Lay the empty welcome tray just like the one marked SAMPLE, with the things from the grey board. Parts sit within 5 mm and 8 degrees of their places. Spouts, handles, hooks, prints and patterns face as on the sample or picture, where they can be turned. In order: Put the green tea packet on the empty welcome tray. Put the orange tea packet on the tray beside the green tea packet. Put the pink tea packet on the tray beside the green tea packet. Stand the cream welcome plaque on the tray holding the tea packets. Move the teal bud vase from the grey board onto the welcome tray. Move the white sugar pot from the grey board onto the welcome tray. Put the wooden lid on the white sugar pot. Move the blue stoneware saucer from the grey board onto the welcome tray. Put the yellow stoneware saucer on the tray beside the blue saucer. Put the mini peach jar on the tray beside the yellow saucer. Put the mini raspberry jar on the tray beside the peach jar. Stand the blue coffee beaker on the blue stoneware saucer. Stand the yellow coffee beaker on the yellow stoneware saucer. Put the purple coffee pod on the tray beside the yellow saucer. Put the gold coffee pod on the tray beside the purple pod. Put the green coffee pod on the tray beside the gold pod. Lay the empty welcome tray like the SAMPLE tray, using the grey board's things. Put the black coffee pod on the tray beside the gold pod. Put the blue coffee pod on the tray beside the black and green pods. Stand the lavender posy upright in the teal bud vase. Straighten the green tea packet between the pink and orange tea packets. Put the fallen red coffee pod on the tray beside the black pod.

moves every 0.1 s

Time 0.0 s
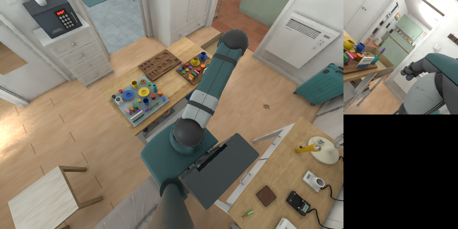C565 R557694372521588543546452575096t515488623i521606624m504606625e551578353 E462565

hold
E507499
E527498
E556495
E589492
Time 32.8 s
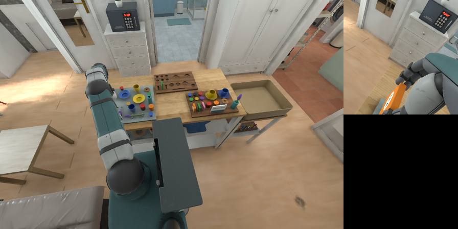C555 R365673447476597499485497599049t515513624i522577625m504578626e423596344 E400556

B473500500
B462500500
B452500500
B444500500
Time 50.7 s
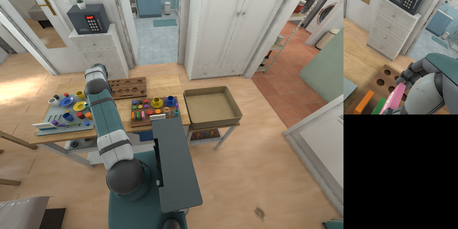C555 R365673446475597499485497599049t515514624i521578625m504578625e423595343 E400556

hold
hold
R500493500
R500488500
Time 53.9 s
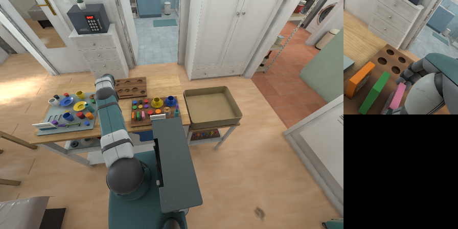C555 R371694447478598499485498599049t515514624i521578625m504578625e424609346 E400556

R501501499503499501500
R501501500503499500500
R501501500504499501500
R501501500504499501500
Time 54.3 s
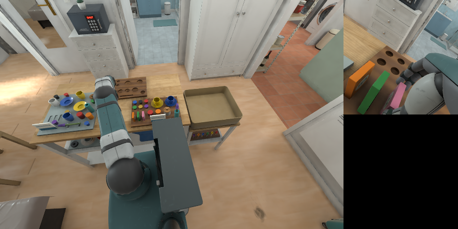C555 R371695447477597503484493598049t515514625i521578625m504578625e424606346 E400556

R501501499
hold
R500501500
hold
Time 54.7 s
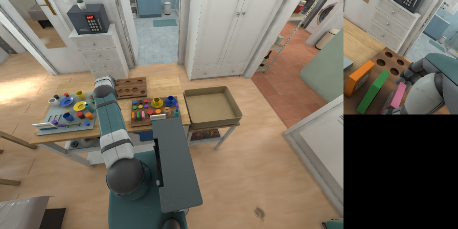C555 R371695447477597505483491598049t515514625i521579625m504578625e424605346 E400556

hold
Rt500502500
Rt500501500i500499500
Rt500499500i500501500m500501500
Rt500497500i500504500m500504500
Rt500497500
Ri500502500
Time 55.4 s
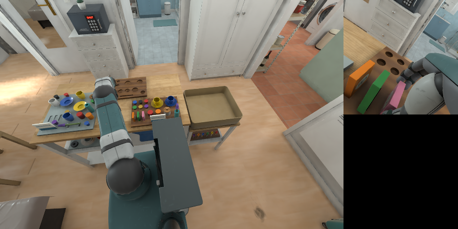C555 R371695447477597505483491598054t515512625i521582625m504581625e424605346 E400556

R500498500
R500492500m500501500
R500484499
R503475495
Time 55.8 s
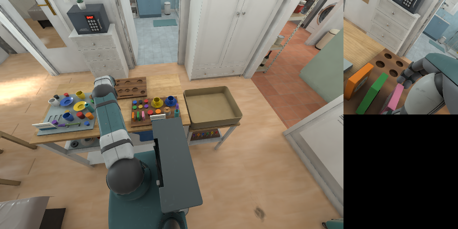C555 R372692447477597505483491598056t515511625i521582625m504582625e424603346 E400556

R506471488
R513477474
R519487461498500500500t500506500i500494500m500494500
R523494453498501499500t500512500i500488500m500488500
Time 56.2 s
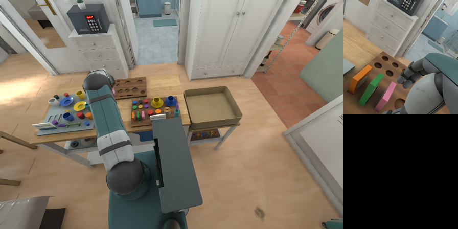C555 R376683438477597505484491598055t515512625i521581625m504581625e427585342 E400556

R524496450498501499500t500512500i500488500
R525497449498501499500t500511500i500489500m500489500
R524497449497501499500t500510499i500491500m500490500
R524498450t500505500i500496500m500496500
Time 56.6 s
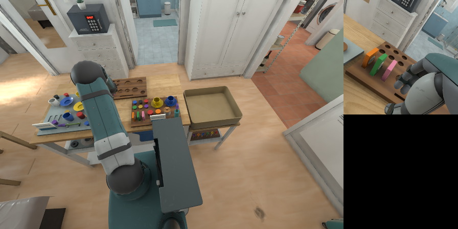C555 R386682417477597503485493599026t515526625i521567625m504567625e430568334 E400556

R524498450497501499500t500504500i500496500m500496500
R524498450t500503500
R524497450498501500500t500501500m500499500
R523497452498501500500t500502500m500499500
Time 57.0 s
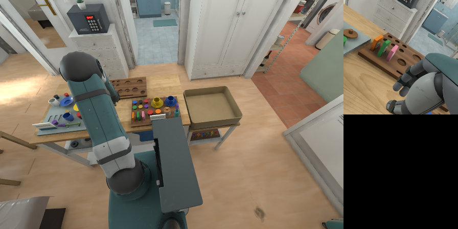C555 R396680397477597501486495599019t516530624i521563625m504563625e434556326 E400556

R521498457497501499500t500502500i500499500
R516499467t499500500i500501500m500501500
R511499478t499500500i501500500m500499500
R505500489
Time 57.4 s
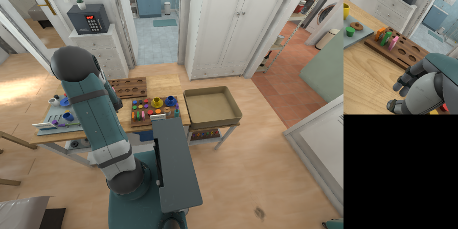C555 R403680383478598499487498599018t515530624i521563625m504564625e437550320 E400556

Rm500499500
hold
Ri499500500
hold
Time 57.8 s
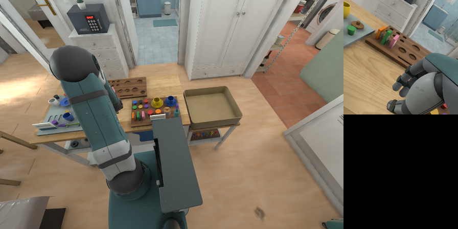C555 R403680382478598499487498599017t515530624i522563625m504562625e437550320 E400556

B504500500
B512500500
B521500500
R498500499 B530500500
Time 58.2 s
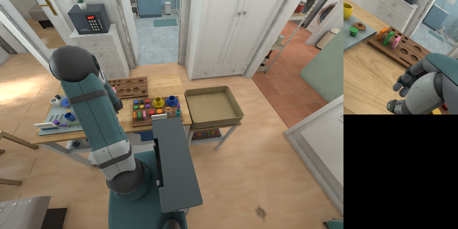C555 R403680382478598499487498599017t515530624i521563625m504562625e437550320 E400556

B538500500
B545500500
B552500500
B558500501
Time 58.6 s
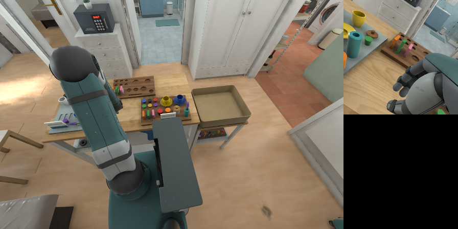C555 R403680381478598499487498599017t515530624i521563625m504562625e437550320 E400556

B564500501
B568500501
B572500500
B574500500
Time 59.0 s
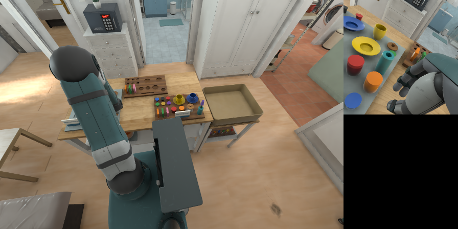C555 R403680381478598499487498599017t515530624i521563625m504562625e437550320 E400556

B575500500
R500500500 B575500500
B575500500
B573500500
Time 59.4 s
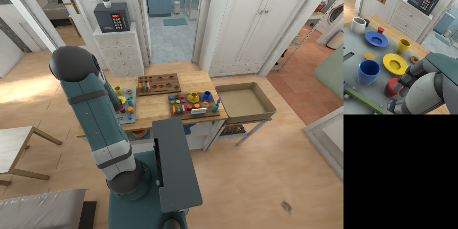C555 R403680382478598499487498599017t515530624i521563625m504562625e438550320 E400556

B570500501
B566500501
B561500501
B555500500
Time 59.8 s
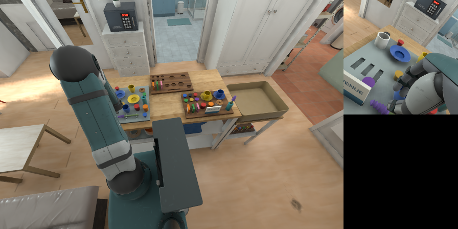C555 R404680382478598499487498599017t515530624i521563625m504562625e438550320 E400556

B548500500
B541500500
B533500500
B525500500
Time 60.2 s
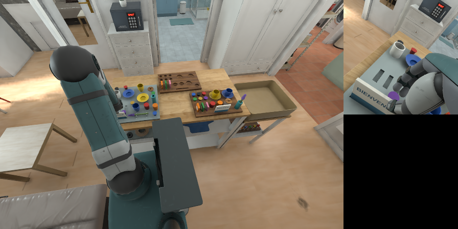C555 R404680382478598499487498599017t515530624i521563625m504562625e438550320 E400556

B516500500
hold
hold
hold
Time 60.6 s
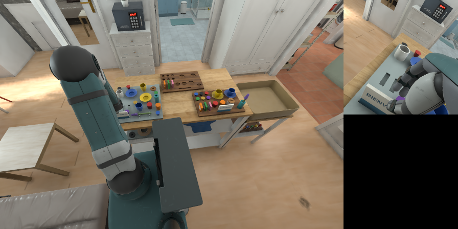C555 R404680382478598499487498599017t515530624i521563625m504562625e438550320 E400556

hold
hold
hold
hold
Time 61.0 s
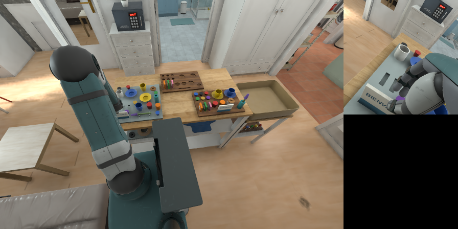C555 R403680382478598499487498599017t515530624i521563625m504562625e438550320 E400556

R499506502
R497512504500501501500
R497518504
R498519502
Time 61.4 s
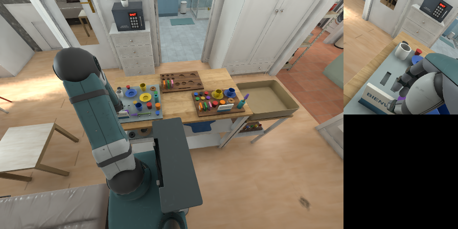C555 R403684383477597499487498599017t515530624i521563625m504562625e436553323 E400556

R500518500
R500515500
R500509500
hold
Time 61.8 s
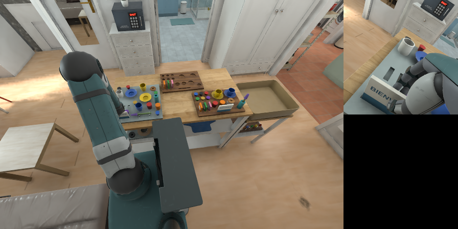C555 R402690383477597499487498599017t515530624i521563625m504562625e434558327 E400556

hold
Rt500505500i500496500m500495500
hold
Rt500505500i500495500m500495500
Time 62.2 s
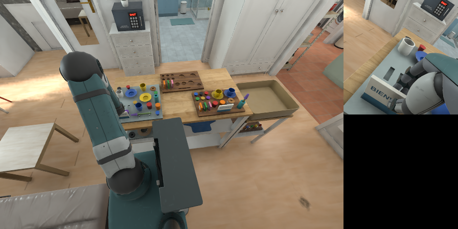C555 R402690383477597499487498599011t515533625i521560625m504559625e434558327 E400556

Rt500505500i500495500m500495500
Rt500505500i500495500m500495500
Rt500505500i500495500m500495500
Rt500502500i500497500m500499500
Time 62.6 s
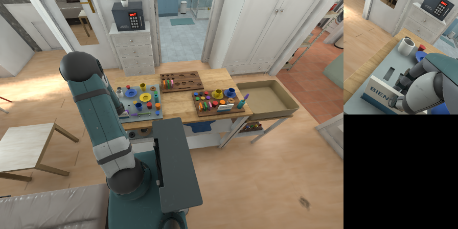C555 R402690383477597499487498599004t515536625i521556626m504555626e434557327 E400556

Rt501506498i500498499m500498499
hold
hold
hold
hold
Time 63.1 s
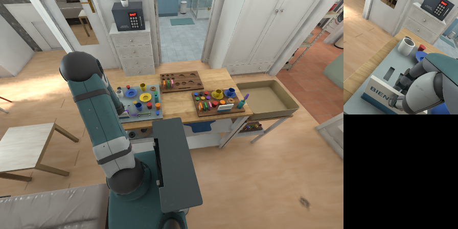C555 R402690383477597499487498599004t515537625i521556626m504556626e434557327 E400556

R500493500
R500484501
R498472505
R495464511
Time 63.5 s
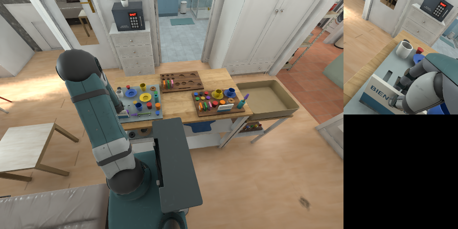C555 R402684384477597499487498599004t515537625i521556626m504555626e436553323 E400556

R488466524
R482473536
R478484545
R476491548
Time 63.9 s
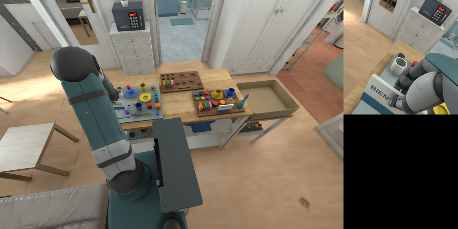C555 R396673397477597499487498599004t515537625i521556626m504555626e436552322 E400556

R476495549500500500500
R476496549
R476497549
R476496549
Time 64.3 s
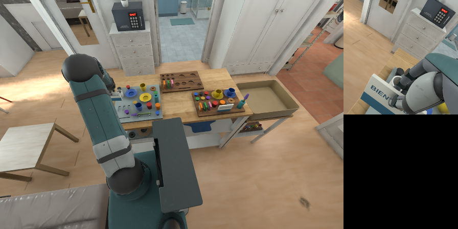C555 R386671417477597498487499599004t515537625i521556626m504555626e432562330 E400556

R478496547500499500500
R480497543
R485498532t499504499i500496499
R490498521
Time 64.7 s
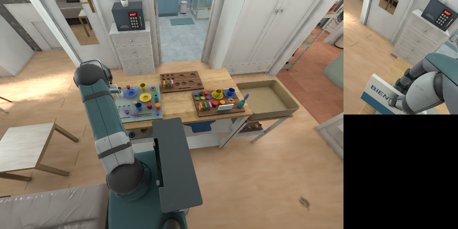C555 R379670432478598497486500599004t515537625i521556626m504555626e428575338 E400556

R495498510
hold
hold
R500500500
